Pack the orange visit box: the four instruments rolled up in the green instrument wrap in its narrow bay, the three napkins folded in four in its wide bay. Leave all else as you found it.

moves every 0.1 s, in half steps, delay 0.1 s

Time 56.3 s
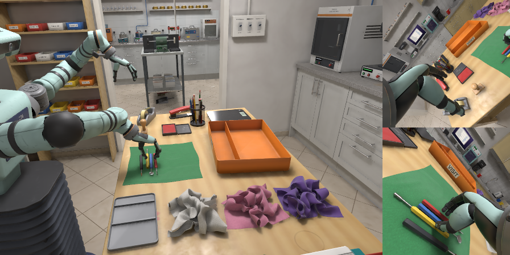C525 R456626466506600501599494511024t513521605i517558605m503558605e419562392 L421567538500600500401500487071t513503605i518420606m504418605e345554578

R495476492 L509564444499506498500t500489500i500511500m500512500
R494482490501498502500 L512564440499506498500t500489500i500511500m500512500
R491488487499496503500 L513560435501506497500t500488500i500511500m500512500
R487492480500492500500 L512560430499506498500t500489500i500511500m500511500
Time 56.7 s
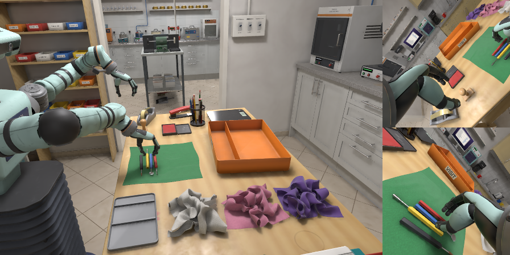C525 R455621465505600501599495513024t513521605i517558605m503558605e418559390 L424582526502600500400502492044t513490605i518433606m504433605e351558578

R482494471500490500500 L515558426499506498500t500491500i500506500m500505500
R477496465500490500500 L517558423501506497500t500497500i500504500m500504500
R475496461500490500500 L519556422501506497500t500501500m500501500
R474496460500490500500 L517554423499506498500t500495499i500505499m500503499
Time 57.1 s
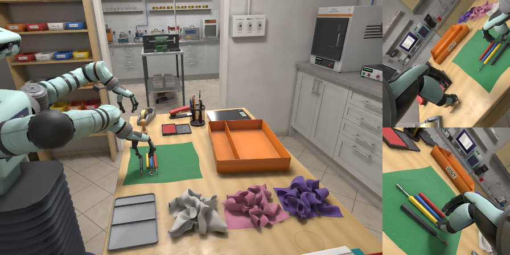C525 R451621459505600501598494520024t513521605i517558605m503558605e417557383 L428596510503600500400503496027t513481605i518441606m504441605e364565574

R474496460500490500500 L516554428499508498500t500498500i500501500m500501500
R474496462499490503500 L516554435500508496500
R476494466499490503500 L515554445500506496500
R479496471500490500500 L511552455499506498500i500499500
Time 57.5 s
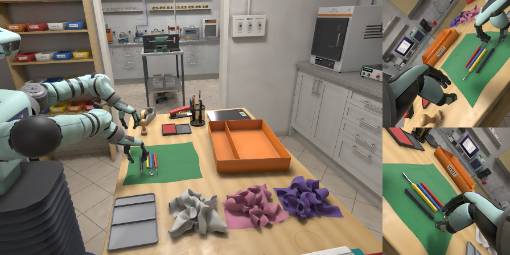C525 R446620450505600502596495527024t513521605i517558605m503558605e415556373 L432609495505600500400505501023t513479605i518443606m504443605e377573565

R482504476 L509550466
R485510481 L507550474
R486520485 L507548481
R488528489 L505544485
